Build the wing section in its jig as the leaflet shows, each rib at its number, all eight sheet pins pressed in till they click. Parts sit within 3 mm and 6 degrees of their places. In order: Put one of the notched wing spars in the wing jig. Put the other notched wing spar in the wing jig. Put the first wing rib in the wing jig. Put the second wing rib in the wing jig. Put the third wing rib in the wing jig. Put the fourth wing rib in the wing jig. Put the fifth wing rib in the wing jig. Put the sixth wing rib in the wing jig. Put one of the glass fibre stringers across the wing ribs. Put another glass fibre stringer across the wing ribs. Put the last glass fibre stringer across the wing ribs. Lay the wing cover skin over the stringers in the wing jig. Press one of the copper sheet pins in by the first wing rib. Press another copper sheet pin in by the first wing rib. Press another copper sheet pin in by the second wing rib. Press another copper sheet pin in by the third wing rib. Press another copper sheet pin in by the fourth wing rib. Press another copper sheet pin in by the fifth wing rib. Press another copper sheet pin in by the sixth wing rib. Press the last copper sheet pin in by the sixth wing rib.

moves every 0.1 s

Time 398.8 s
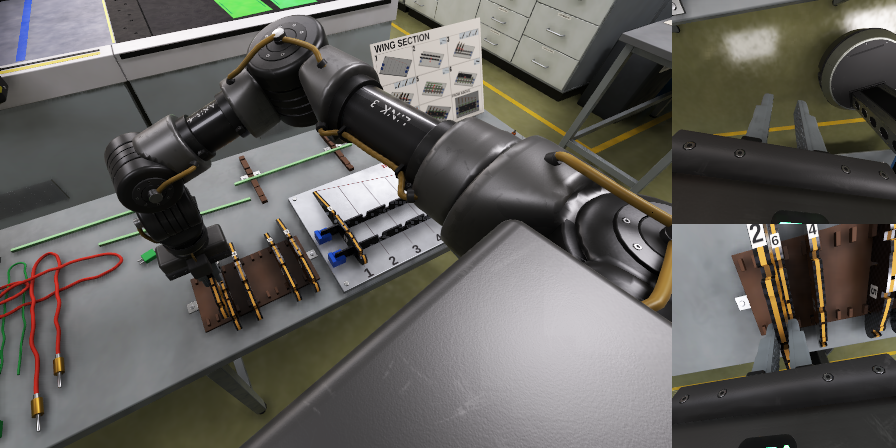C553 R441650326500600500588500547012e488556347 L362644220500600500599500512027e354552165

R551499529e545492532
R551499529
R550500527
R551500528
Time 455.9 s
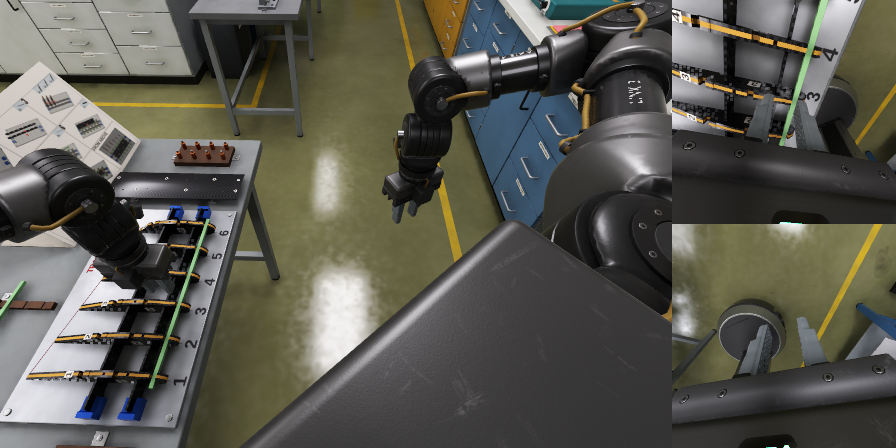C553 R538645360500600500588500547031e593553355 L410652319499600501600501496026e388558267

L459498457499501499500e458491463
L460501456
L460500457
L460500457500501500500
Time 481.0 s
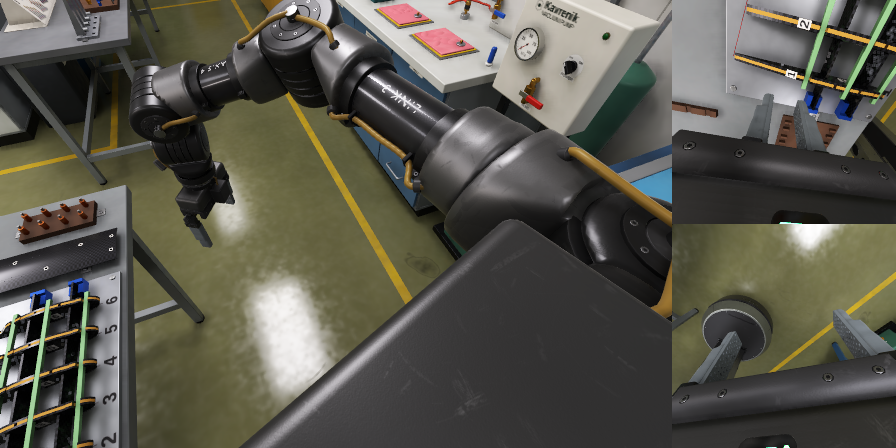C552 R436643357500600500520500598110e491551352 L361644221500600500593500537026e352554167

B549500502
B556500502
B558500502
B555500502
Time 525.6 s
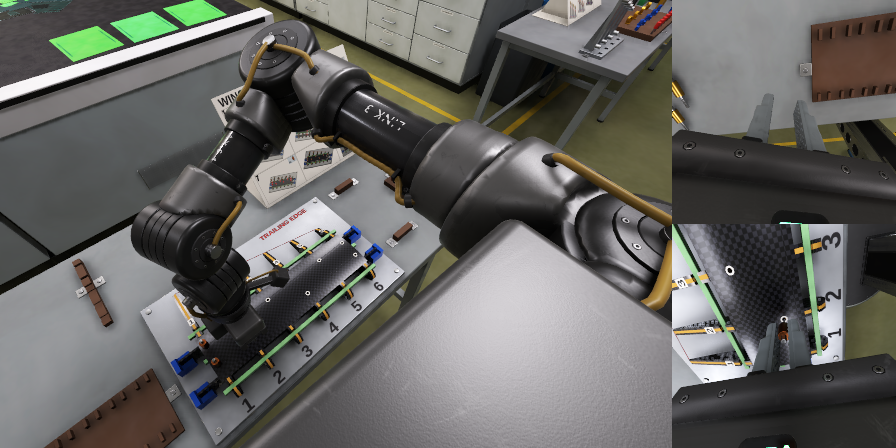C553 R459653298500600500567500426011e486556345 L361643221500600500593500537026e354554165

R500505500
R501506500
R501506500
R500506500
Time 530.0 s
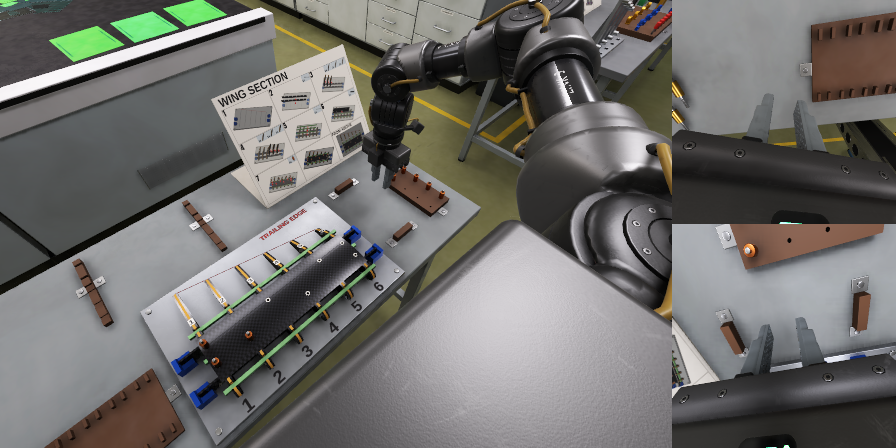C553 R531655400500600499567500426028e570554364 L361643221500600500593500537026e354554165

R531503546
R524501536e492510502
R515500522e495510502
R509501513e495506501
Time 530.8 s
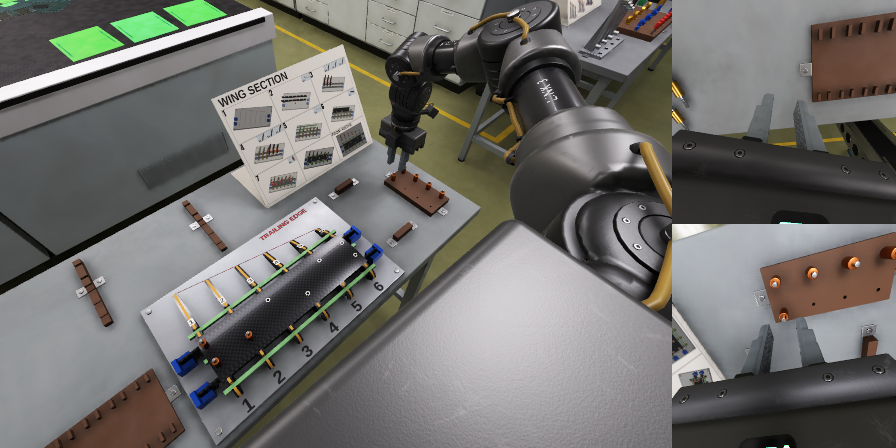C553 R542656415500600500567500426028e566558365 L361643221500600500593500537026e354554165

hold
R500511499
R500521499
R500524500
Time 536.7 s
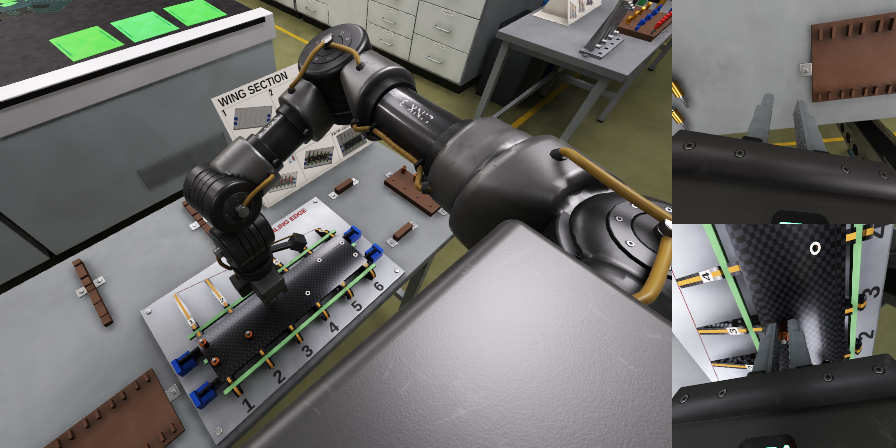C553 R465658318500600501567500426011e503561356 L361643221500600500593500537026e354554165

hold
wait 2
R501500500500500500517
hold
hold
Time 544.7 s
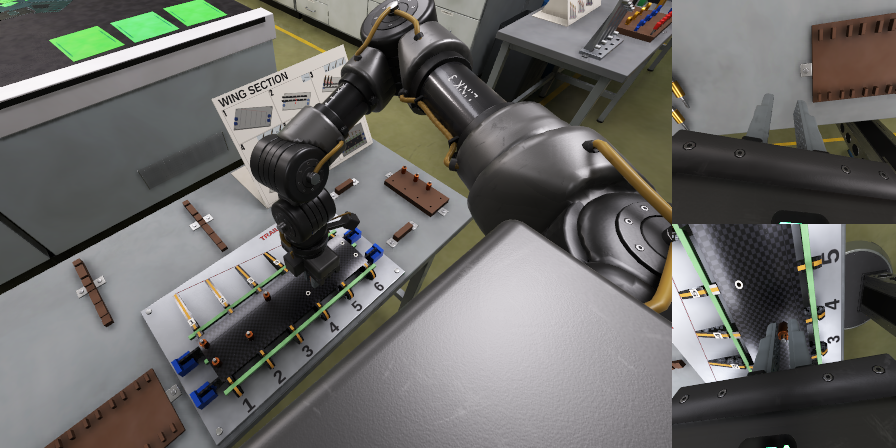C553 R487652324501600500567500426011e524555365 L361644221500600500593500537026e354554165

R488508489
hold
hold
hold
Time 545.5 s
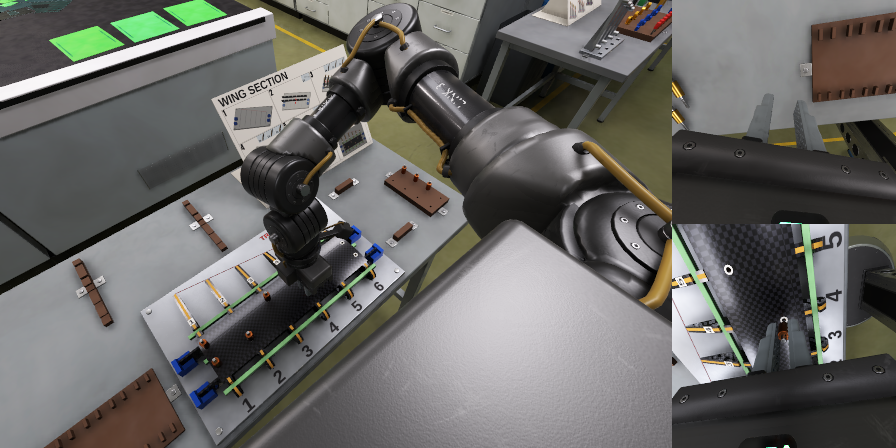C553 R485654321500600500567500426011e519558363 L361643221500600500593500537026e354554165

R501506500
R500506500
R500506499
R500507500
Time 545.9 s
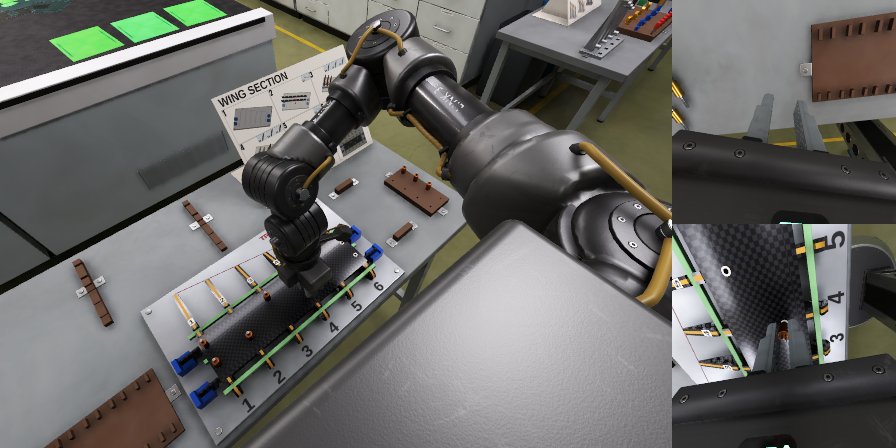C553 R485656322500600500567500426011e519560363 L361643221500600500593500537026e354554165

R500508500
R501508500
R501508500
hold
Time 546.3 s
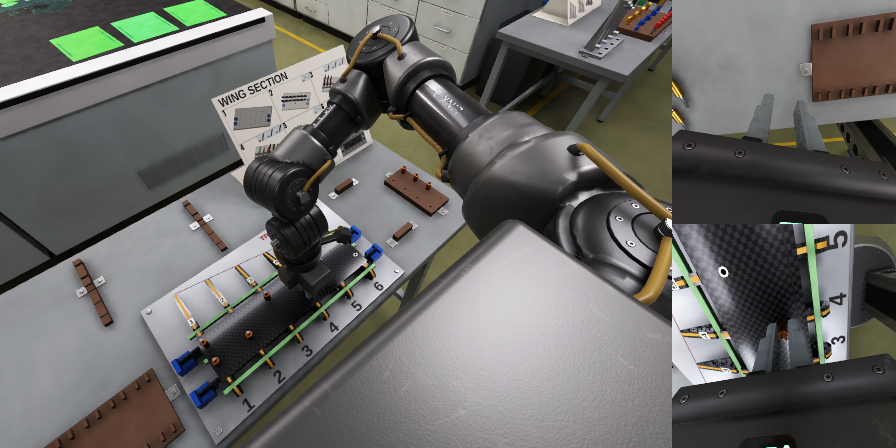C553 R485658322500600500567500426011e519561363 L361643221500600500593500537026e354554165

R500500500500500500500
hold
hold
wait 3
R500500500500500500517
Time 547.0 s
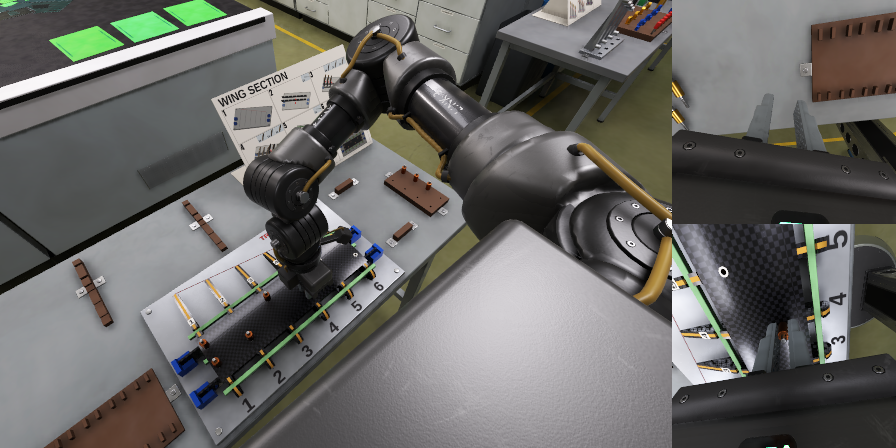C553 R485658322500600500567500426011e519561363 L361643221500600500593500537026e354554165

hold
R500500500500500499500
hold
R501499500
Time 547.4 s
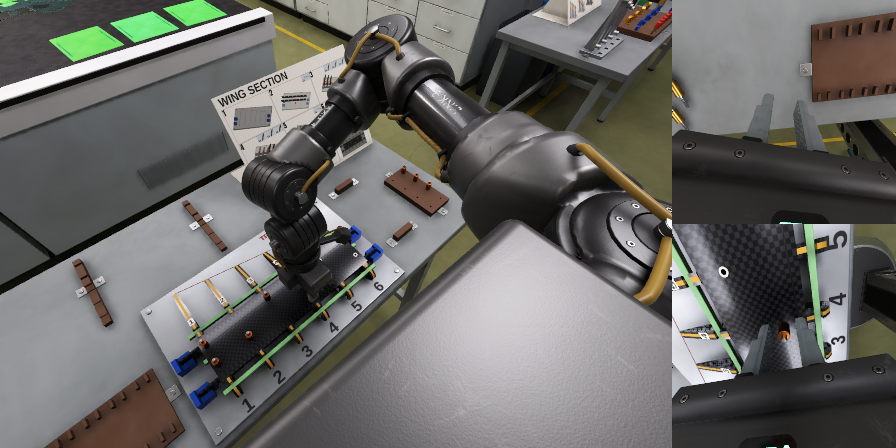C553 R485658322501600500567500426028e519561363 L361643221500600500593500537026e354554165

R503488503
R507475507
R519478519
R531492532
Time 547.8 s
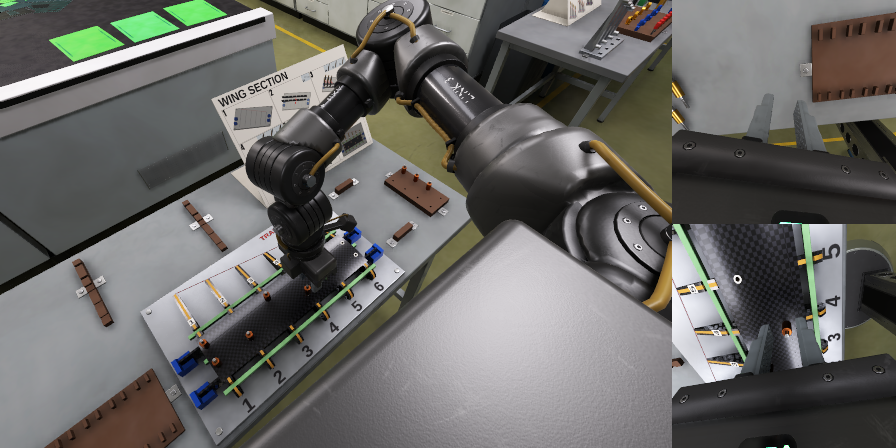C553 R489651325501600501567500426028e525555365 L361644221500600500593500537026e354554165

R539501540
R540503542e563498506
R539503541e562497502
R538502541e559497497
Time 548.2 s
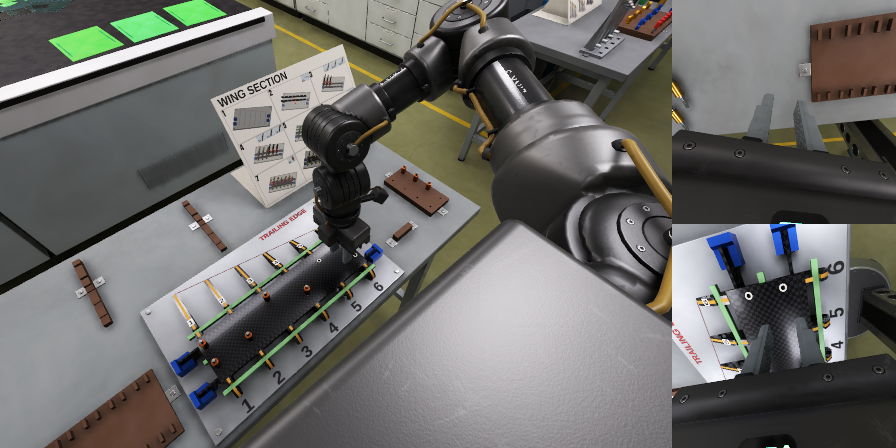C553 R504652342501600500567500426028e551555367 L361644221500600500593500537026e354554165

R538503540500500500500e557497494
R538503540
R539502541
R540503542
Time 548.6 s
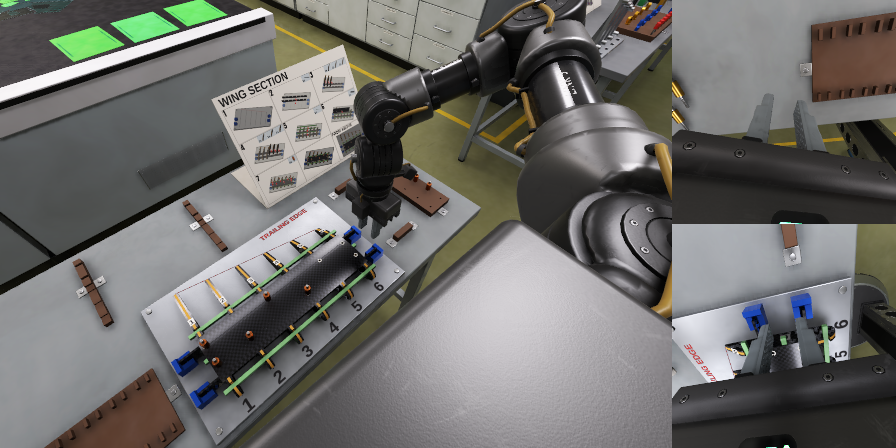C553 R521653359501600500567499426028e573554364 L361644221500600500593500537026e354554165

R539503541
R538502541
R537502540e525498491
R538502541e519499492
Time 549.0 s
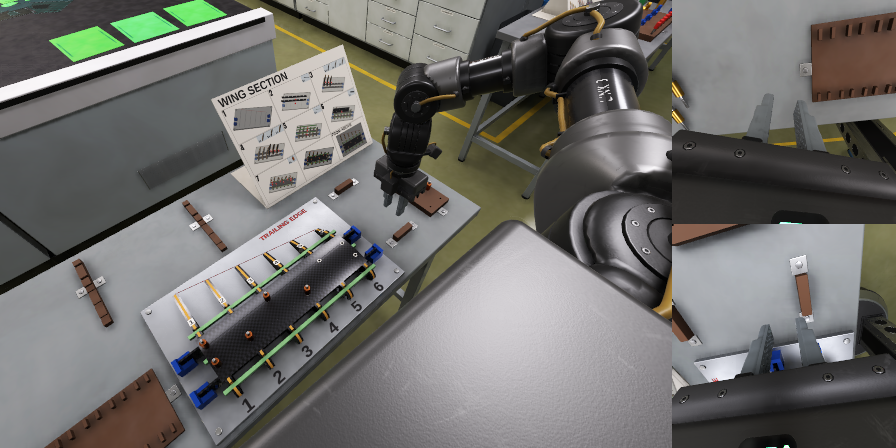C553 R537654376501600500567499426028e587554359 L361643221500600500593500537026e354554165

R539502541e515500493
R538502541e509501495
R538503541e504502497
R538503540e500502501
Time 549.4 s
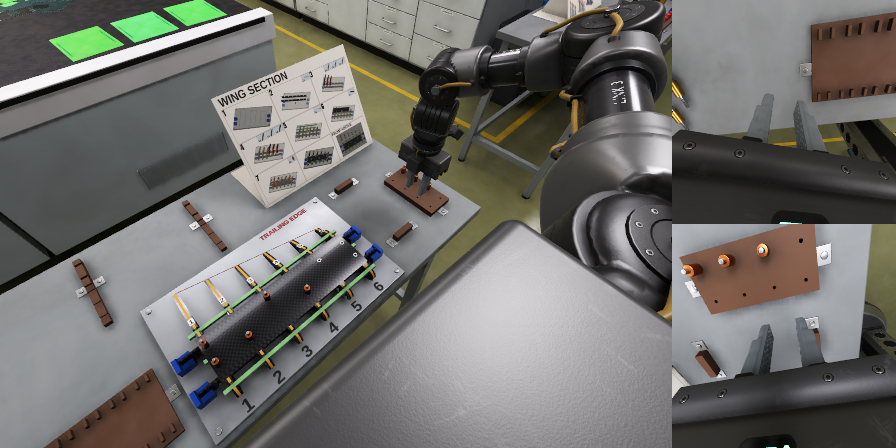C553 R553655393500600500567499426028e591555356 L361643221500600500593500537026e354554165

R532502533501500500500e498501501
R522501525
R514501516
R509500509
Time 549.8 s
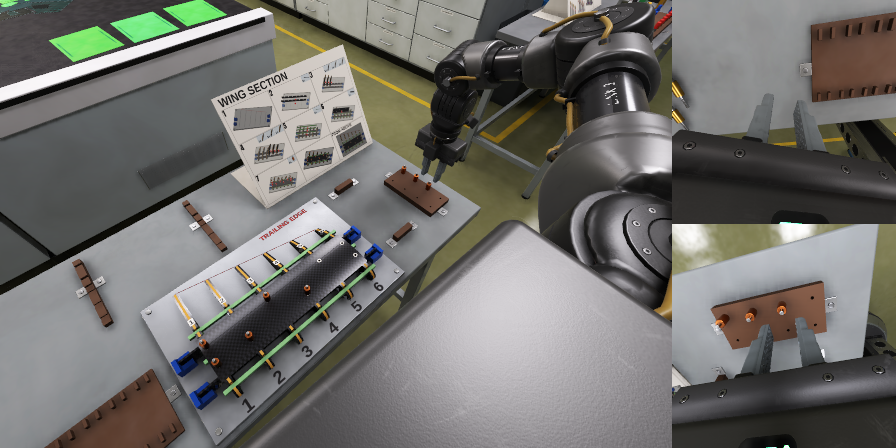C553 R564656404500600500568500426028e589555357 L361644221500600500593500537026e354554165

R504500504
hold
R500500500
R500500500
R500501500
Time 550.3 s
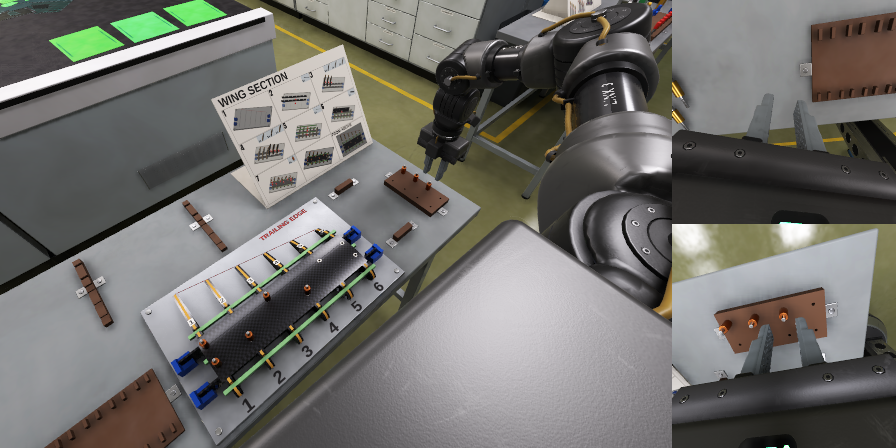C553 R565656405500600500567500426028e589556357 L361644221500600500593500537026e354554165

R500509500
R500519500
R500522500
R499520501
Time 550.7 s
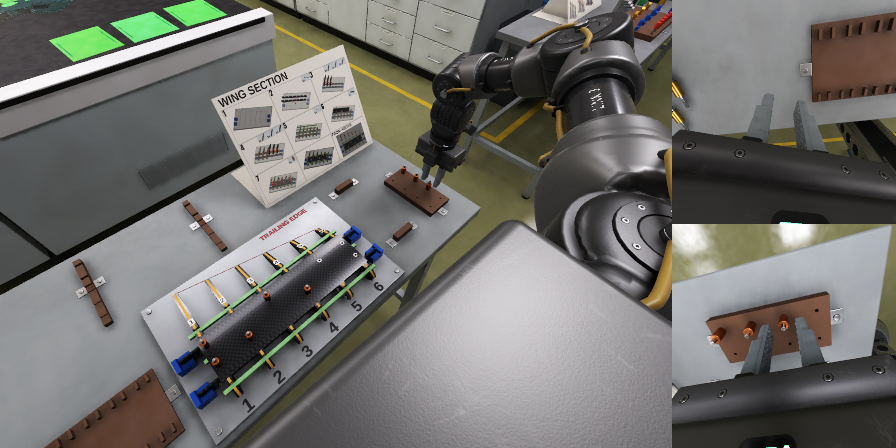C553 R565663405501600500567500426028e587559358 L361644221500600500593500537026e354554165

R499517501
R500515500
R500510499
hold
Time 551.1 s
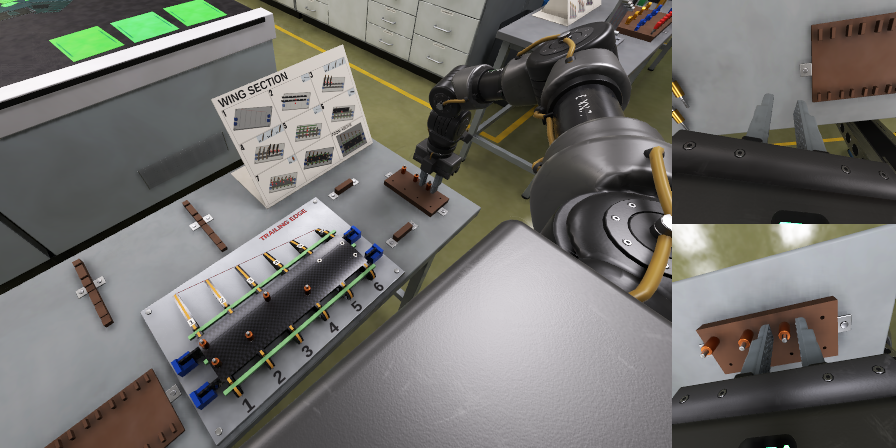C553 R565668405501600500567500426028e585562359 L361644221500600500593500537026e354554165

hold
R501499500500500500472
hold
R500500500
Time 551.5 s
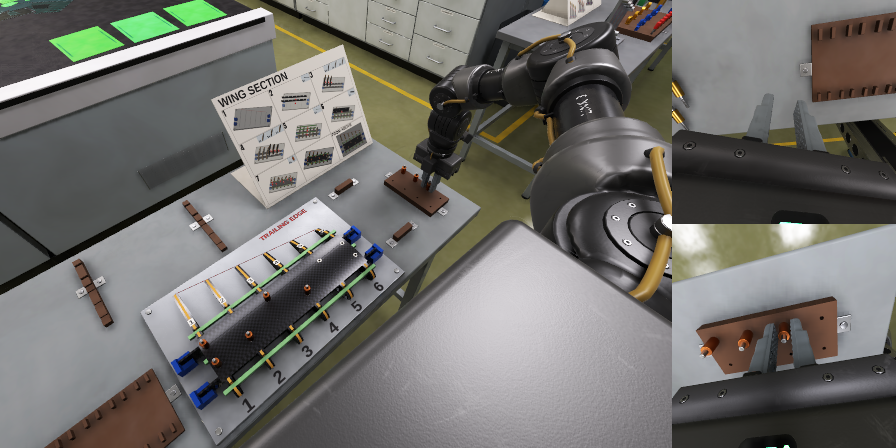C553 R565668405500600500567500426012e585562359 L361644221500600500593500537026e354554165

hold
hold
hold
R500483500
R499465499
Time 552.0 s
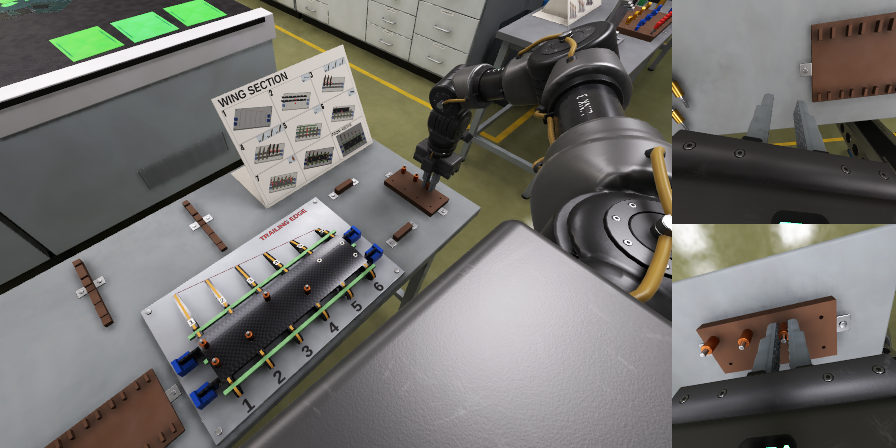C553 R565666405501600500567500426011e586561358 L361644221500600500593500537026e354554165

R491457492
R480461482
R468476472
R460490465
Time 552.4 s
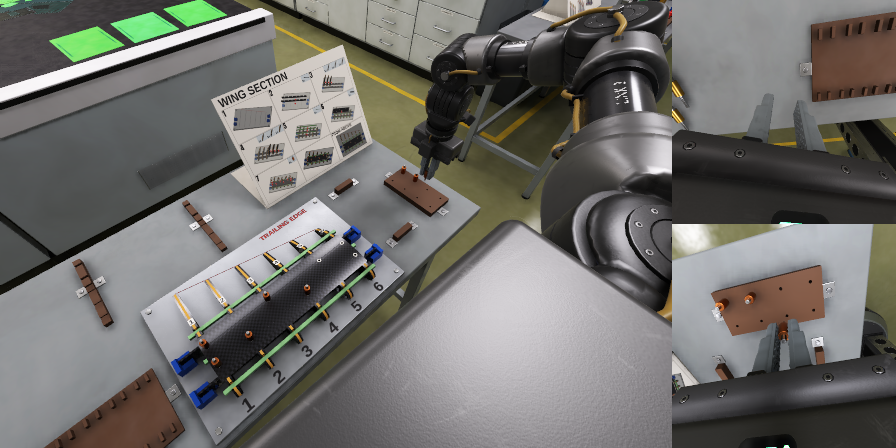C553 R557651399500600501567501426011e591554356 L361644221500600500593500537026e354554165

R457499462
R455501462e487498506
R455501461e481497509
R456500461
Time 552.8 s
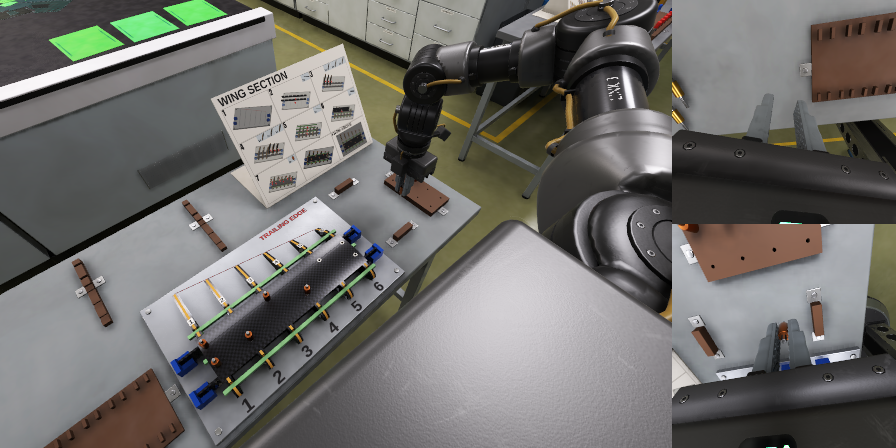C553 R539650383501600501567500426011e587553358 L361643221500600500593500537026e354554165

R456500461
R456500462
R456500462
R456500462e459499511
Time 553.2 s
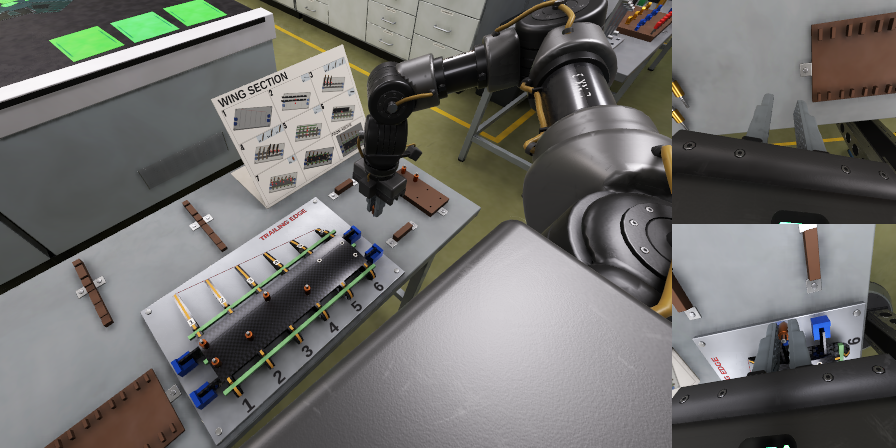C553 R521651367501600501567500426011e574554363 L361643221500600500593500537026e354554165

R456500462e453499510
R456500462e451500509
R455500461
R457500462
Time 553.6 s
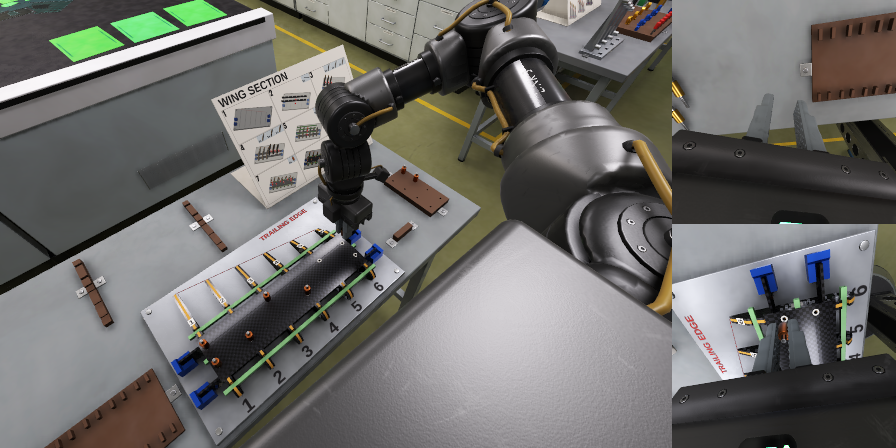C553 R502651352501600501567500426011e553555367 L361644221500600500593500537026e354554165

R465504469
R475508478
R487507488
hold
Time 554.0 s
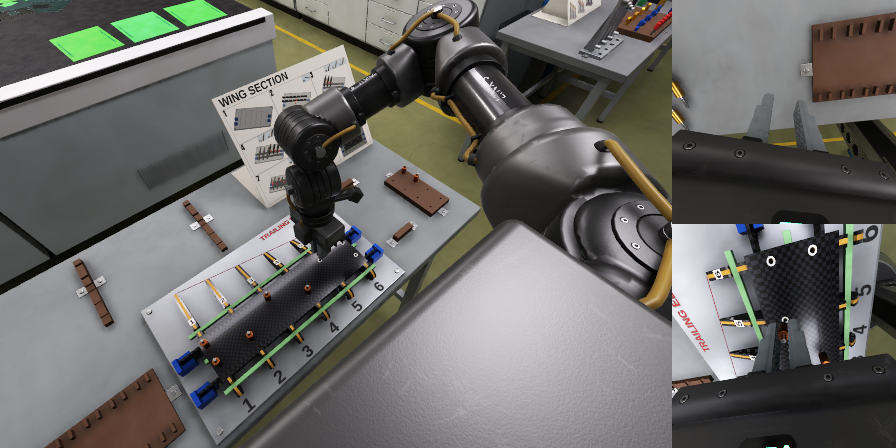C553 R491653342501600500567500426011e539558367 L361644221500600500593500537026e354554165

hold
hold
hold
R500502499
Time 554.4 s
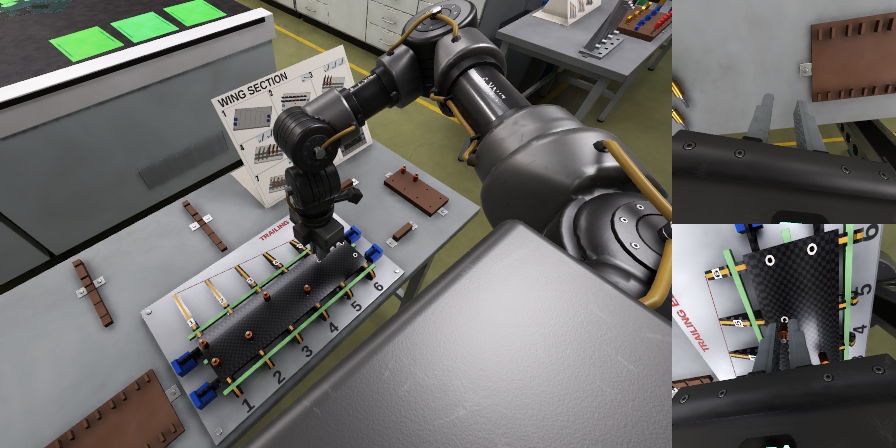C553 R491653342500600500567500426011e538558367 L361644221500600500593500537026e354554165

R500505499
R501506500
R501506500
R500506500
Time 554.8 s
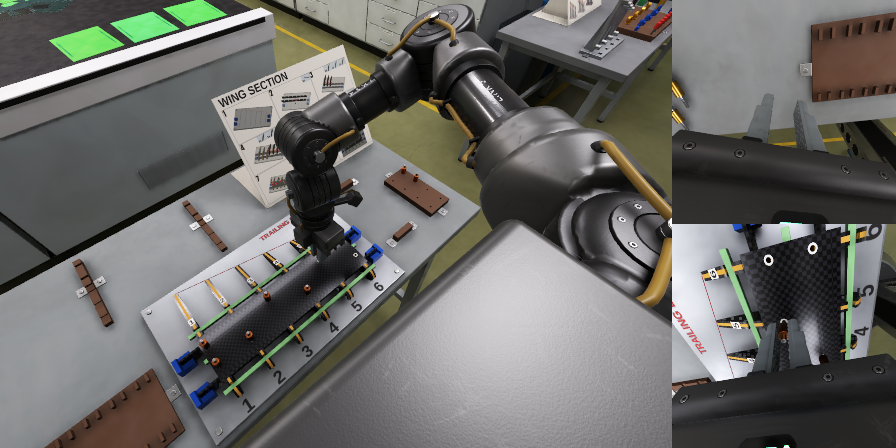C553 R491655341500600500567500426011e538559367 L361644221500600500593500537026e354554165

R500506500
R500507500
R500507500
R500509500
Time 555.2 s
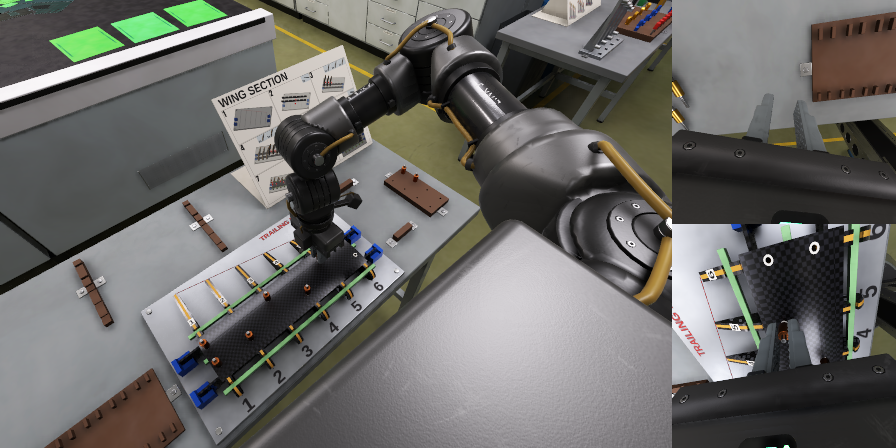C553 R491657342500600501567500426011e538561367 L361644221500600500593500537026e354554165

hold
hold
R500500501
R500500500
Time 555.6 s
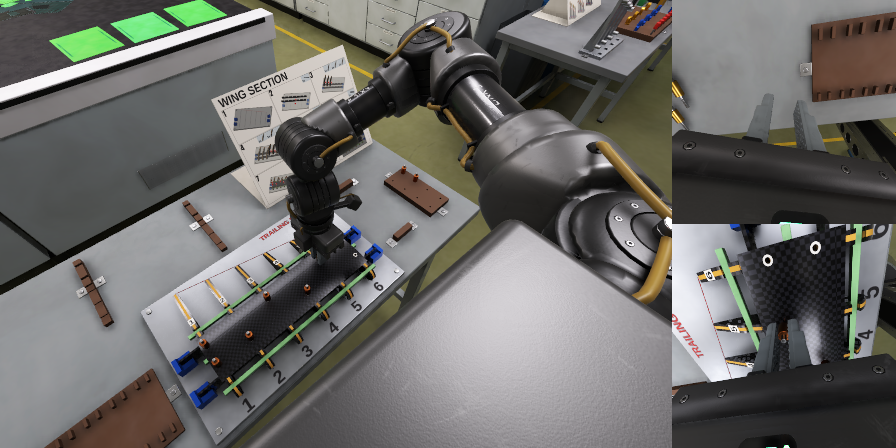C553 R491658342501600500567500426011e538561367 L361644221500600500593500537026e354554165

hold
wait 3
R500501500500500500517
hold
hold
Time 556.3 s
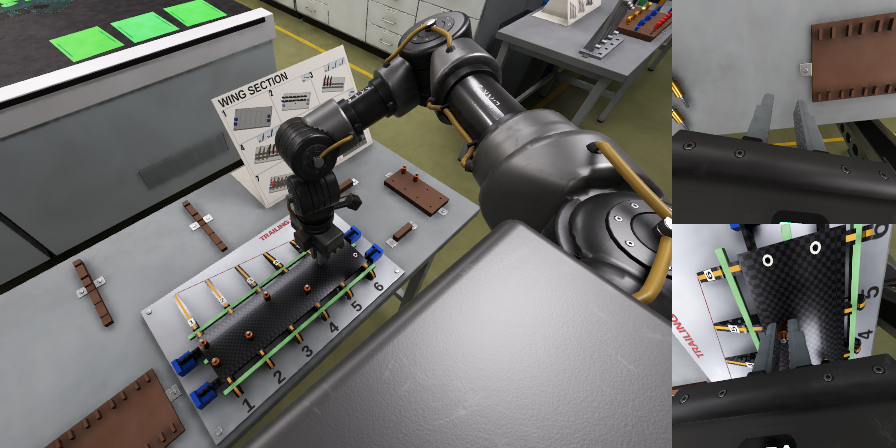C553 R491658342501600500567500426012e538561367 L361644221500600500593500537026e354554165

hold
hold
hold
R501497500
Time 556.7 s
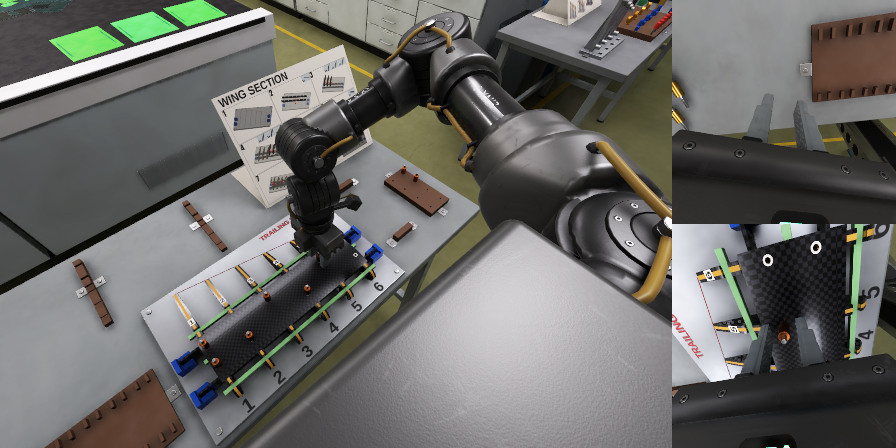C553 R491658342501600500567500426028e538561367 L361644221500600500593500537026e354554165

R505485504
R510475511
R522481524
R533494536
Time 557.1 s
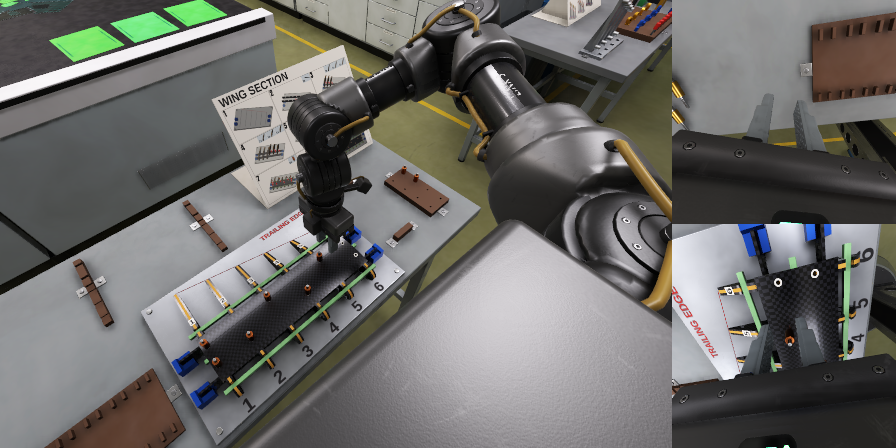C553 R497651349501600500568500426028e546556368 L361644221500600500593500537026e354554165

R540502543
R540504544e546497496
R539504543e541497494
R539503542e537498494
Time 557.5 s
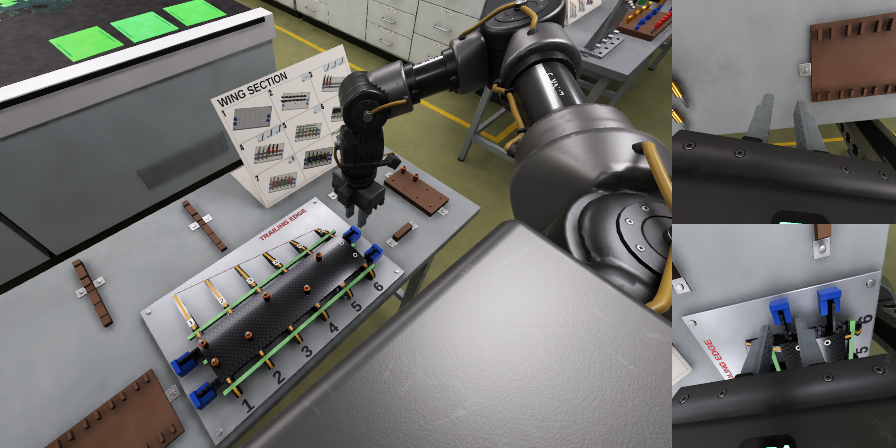C553 R514652366500600500568500426028e565555365 L361643221500600500593500537026e354554165

R538503542
R540503543
R540503543
R540503543
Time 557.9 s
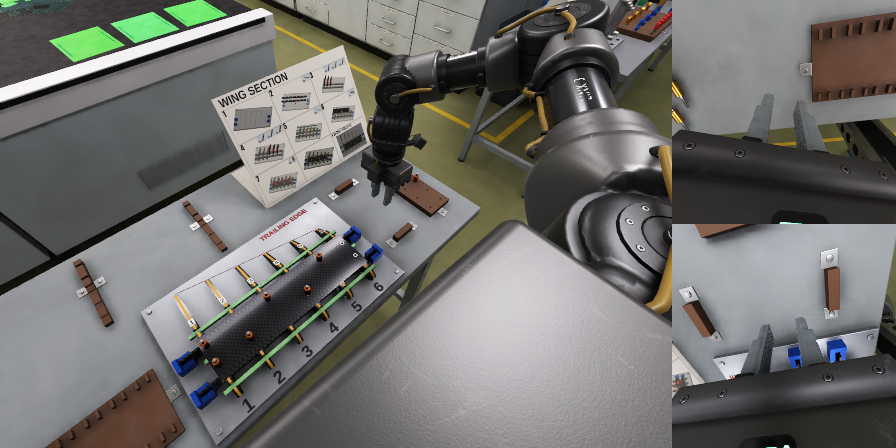C553 R530654384500600500568500426028e578556362 L361644221500600500593500537026e354554165

R538503543
R538503543e506498498
R539503543
R538503542
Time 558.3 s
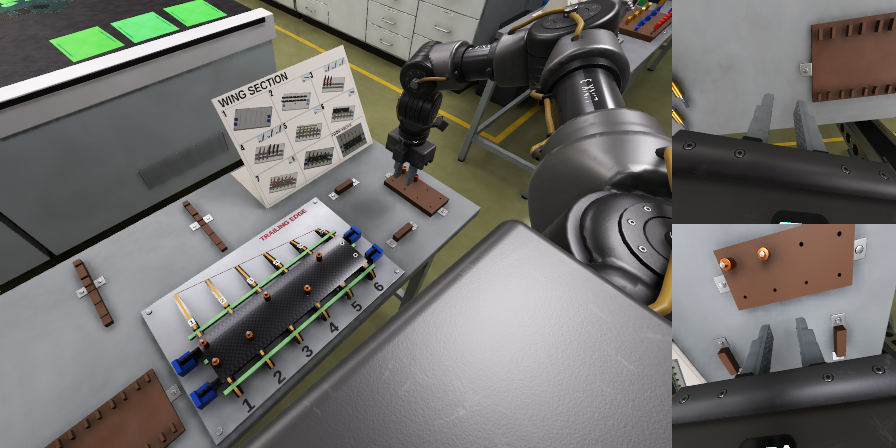C553 R547655402500600500567500426028e581556361 L361644221500600500593500537026e354554165

R534503537
R528502531
R517501520
R509501511
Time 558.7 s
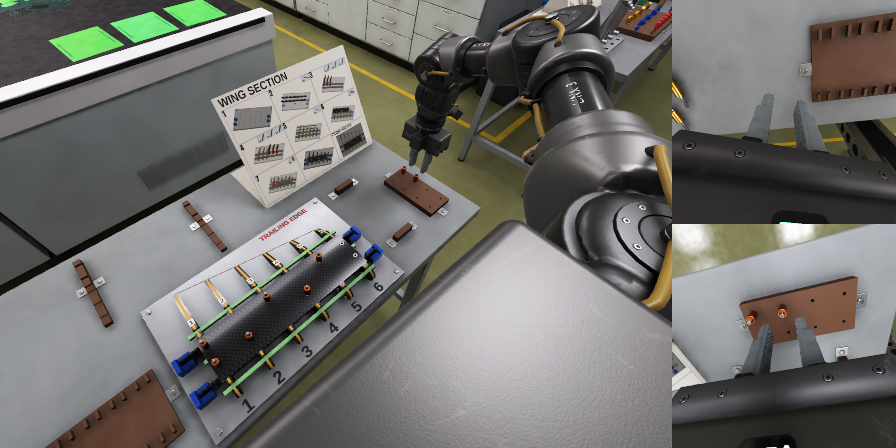C553 R557656413500600500567500426028e577558362 L361644221500600500593500537026e354554165

R503500504
hold
hold
R500511500
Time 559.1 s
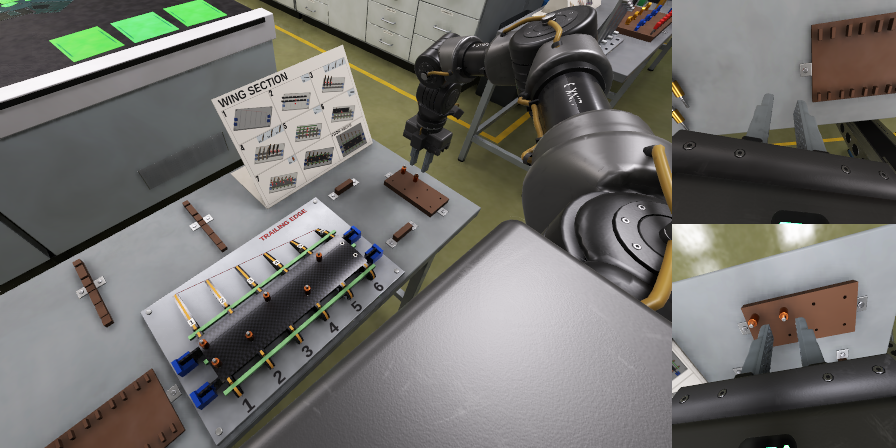C553 R558656414500600500567500426028e577558362 L361644221500600500593500537026e354554165

R500521500
R500524500
R500519500
R500516500
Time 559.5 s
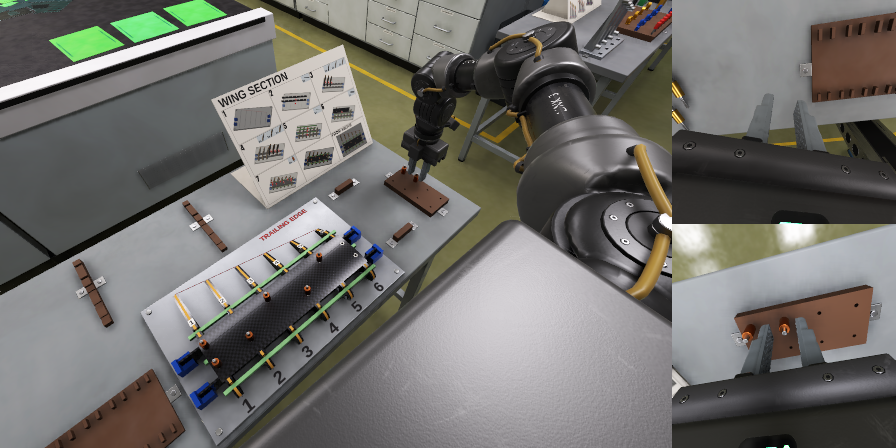C553 R558665414501600500567499426028e574563363 L361644221500600500593500537026e354554165

R500514500
R500509500
hold
hold
R500499500500500500472
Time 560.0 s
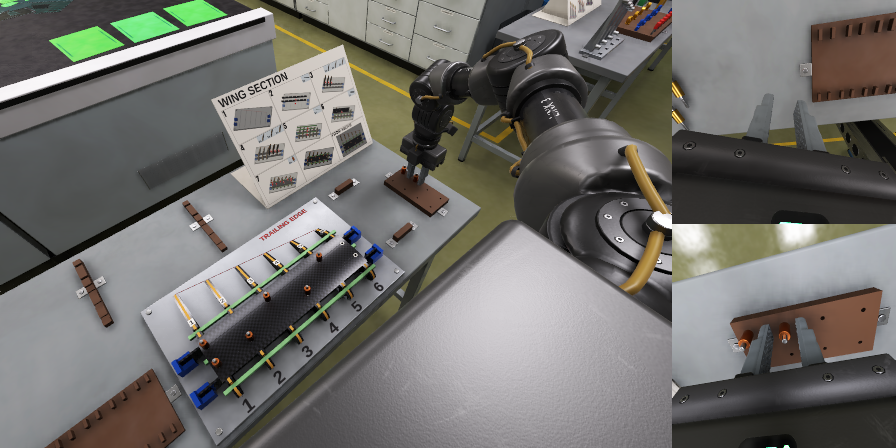C553 R558668414501600500567500426028e573566363 L361644221500600500593500537026e354554165

hold
R500500500
hold
hold
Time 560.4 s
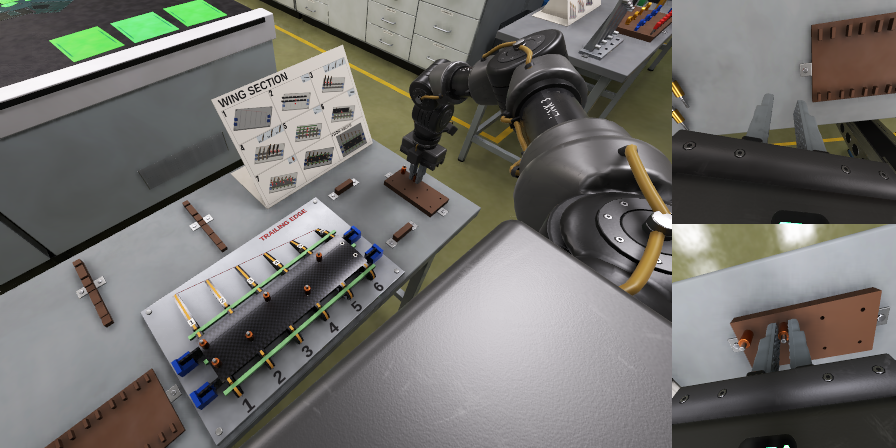C553 R558668414501600500567500426011e573566363 L361644221500600500593500537026e354554165

hold
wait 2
R500483500
R499466498
R494457490
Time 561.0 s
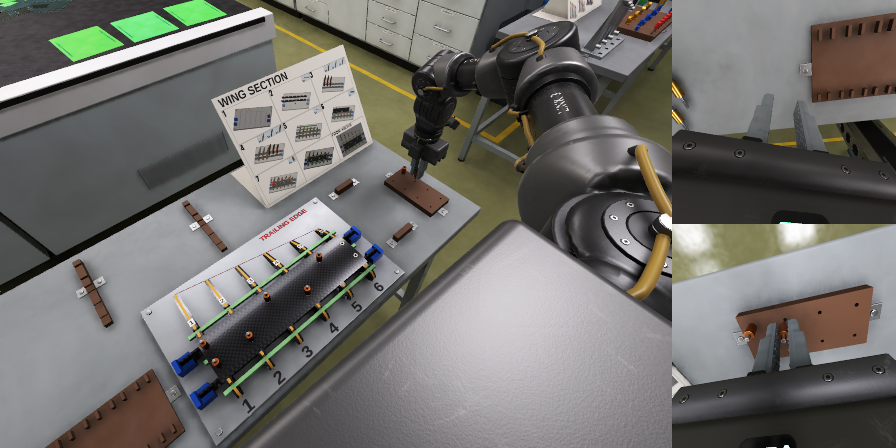C553 R557662413500600500567500426011e576562362 L361644221500600500593500537026e354554165

R487461479e521474494
R478474467e521481494
R472491458e516493494
R469499453e511497495
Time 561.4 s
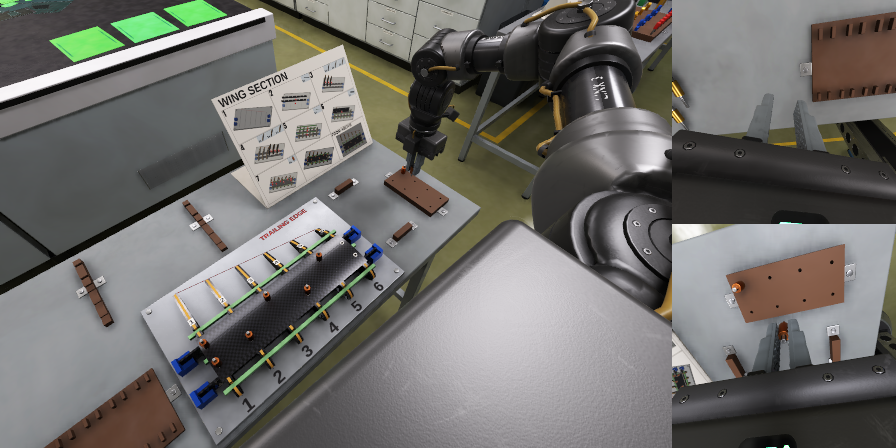C553 R549651402501600501567500426011e584554360 L361644221500600500593500537026e354554165

R468501453
R468501452
R468500452
R468500452
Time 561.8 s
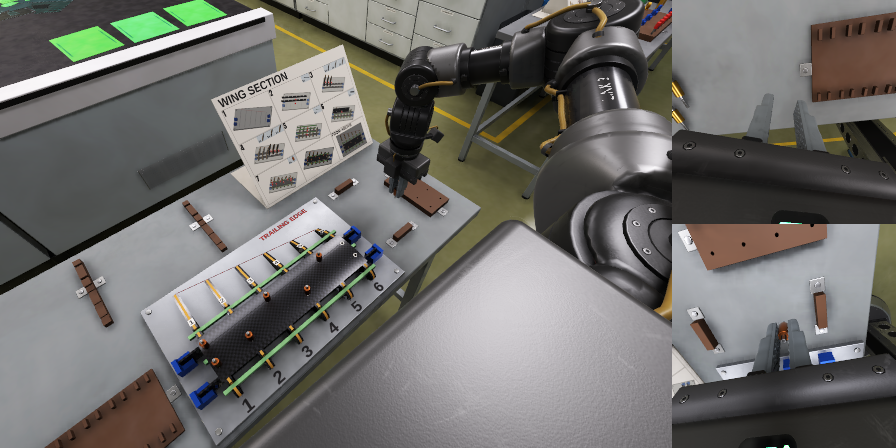C553 R536651382501600501567500426011e585554359 L361644221500600500593500537026e354554165

R468500452
R468500452e478500509
R468501452e472499510
R468501452e466501511
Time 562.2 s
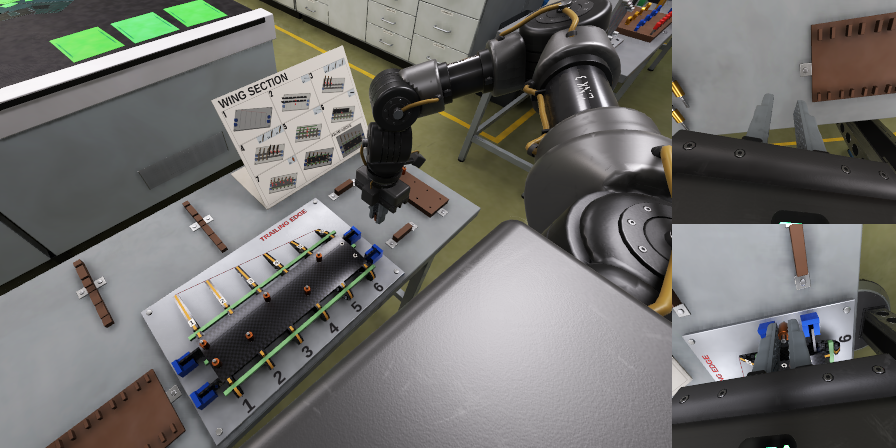C553 R522651362500600501567500426011e576555363 L361644221500600500593500537026e354554165

R470501454e462503510
R475504462
R482508472
R490507486
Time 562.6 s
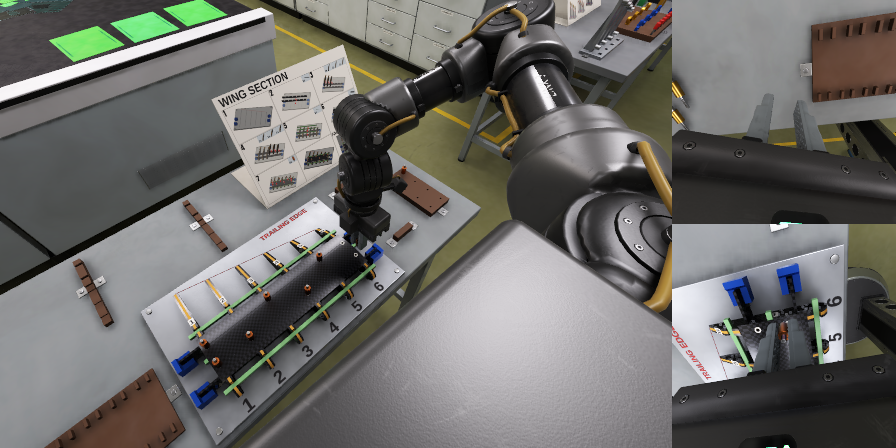C553 R512652346501600500567500426011e562557366 L361644221500600500593500537026e354554165

hold
hold
R501500500
hold
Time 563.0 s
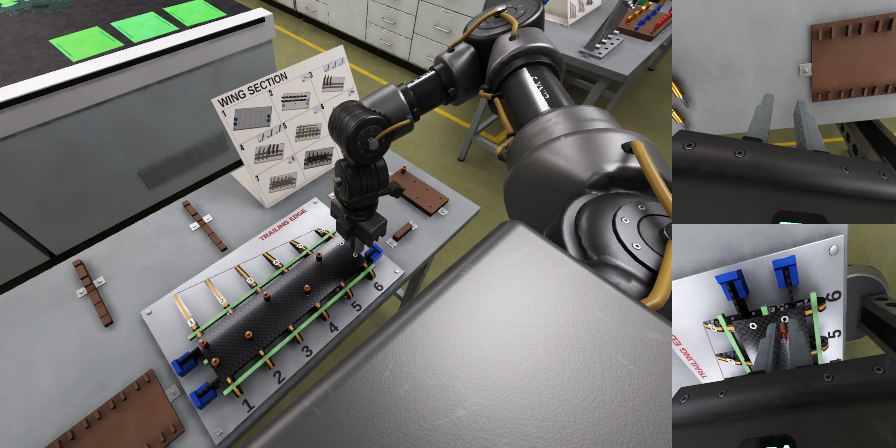C553 R511653345500600500567500426011e560557366 L361644221500600500593500537026e354554165

R500502499
R501505500
R501506500
R501506500
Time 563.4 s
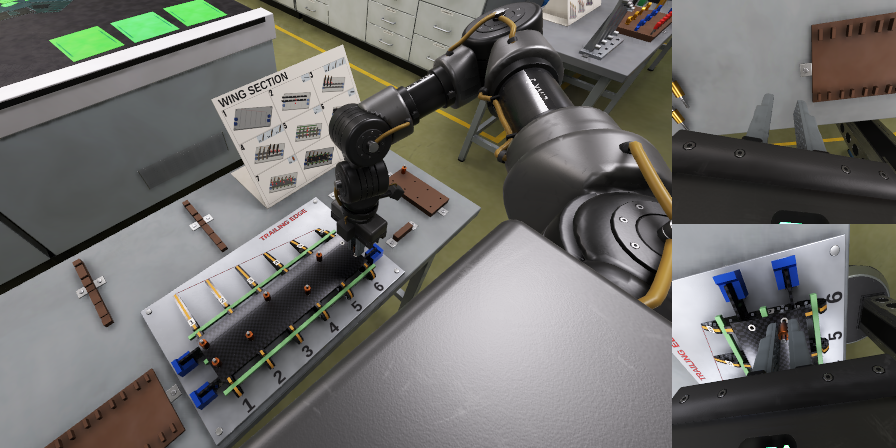C553 R511655345501600500568500426011e560558366 L361644221500600500593500537026e354554165

R500506499
R500506499
R500507499
R500507499500500500500
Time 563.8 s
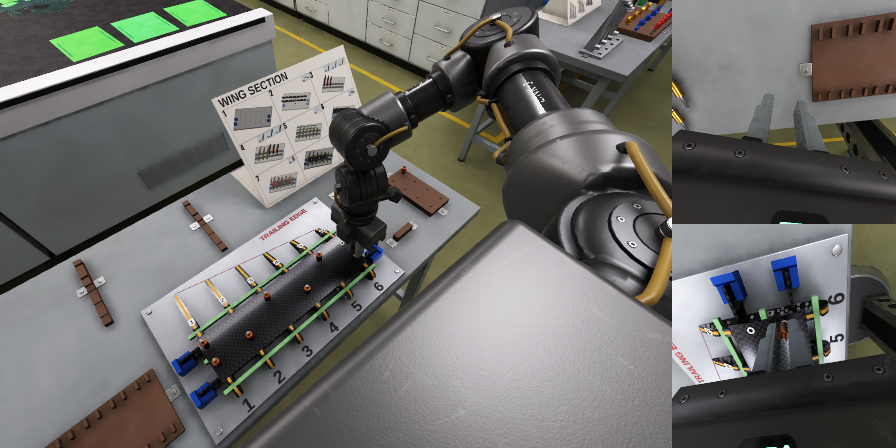C553 R511657345501600501567500426011e560560366 L361644221500600500593500537026e354554165

R500509499
hold
hold
R500500501500500500500
